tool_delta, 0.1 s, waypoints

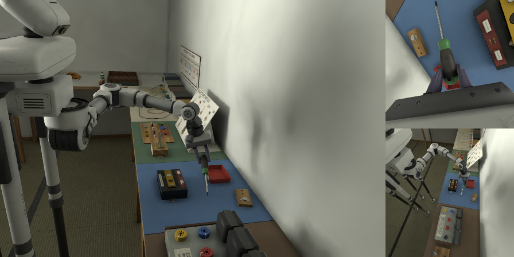R 88 583 1114, 33 94 -10, -94 33 7, 33. Base. Camera 709, 2 37 93, 100 -7 0

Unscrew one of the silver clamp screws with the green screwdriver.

R533469450515460546467 B500500500
